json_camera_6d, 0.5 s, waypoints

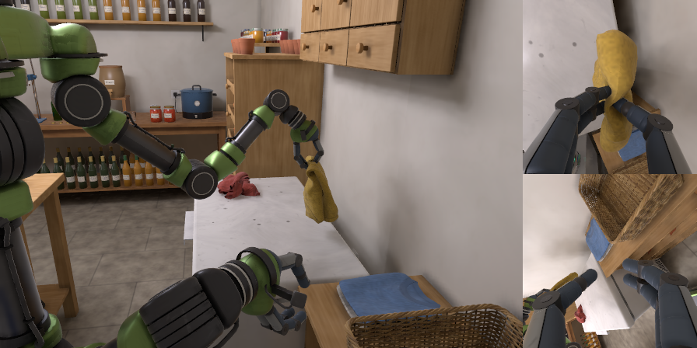R 59 199 606, 57 43 70, -31 90 -30, 34, tips 0 -26 146, 12 25 146, -12 25 147. L 162 -31 1250, 21 90 37, 96 -13 -24, 0, tips 0 9 145, 12 -4 147, -12 -7 147. Base. Camera 1484, 1 -95 -32
{"right": {"position": [0.059, 0.199, 0.606], "rotation": [0.761, 0.050, -0.646, -0.314, 0.901, -0.300], "gripper": 0.034, "thumb": [0.000, -0.026, 0.146], "index": [0.012, 0.025, 0.146], "middle": [-0.012, 0.025, 0.147]}, "left": {"position": [0.162, -0.031, 1.250], "rotation": [0.165, -0.409, 0.897, 0.964, -0.127, -0.235], "gripper": 0.000, "thumb": [0.000, 0.009, 0.145], "index": [0.012, -0.004, 0.147], "middle": [-0.012, -0.007, 0.147]}, "base": [0.000, 0.000, 0.000]}

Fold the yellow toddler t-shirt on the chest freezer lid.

{"right": {"position": [0.059, 0.199, 0.606], "rotation": [0.761, 0.051, -0.646, -0.314, 0.901, -0.299], "gripper": 0.034, "thumb": [0.000, -0.026, 0.146], "index": [0.012, 0.024, 0.147], "middle": [-0.012, 0.025, 0.147]}, "left": {"position": [0.169, -0.019, 1.209], "rotation": [0.403, -0.432, 0.807, 0.885, -0.039, -0.463], "gripper": 0.000, "thumb": [0.000, -0.018, 0.129], "index": [0.012, 0.018, 0.134], "middle": [-0.012, 0.016, 0.134]}, "base": [0.000, 0.000, 0.000]}
